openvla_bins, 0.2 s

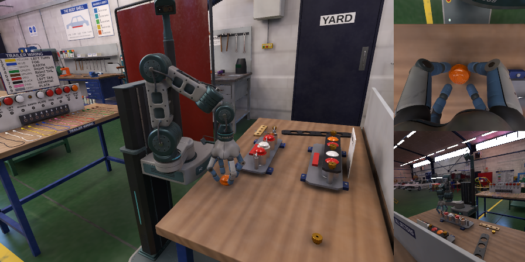R 118 178 909, 7 94 35, 96 -15 22, 58, tips 0 -39 157, 38 0 158, 0 38 157, -39 0 158. Base. Camera 524, -7 -93 -35

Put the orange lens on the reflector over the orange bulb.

128 131 129 128 128 128 80 128 132 128 122 128 128 128 123 128 133 128 128 128 128 128
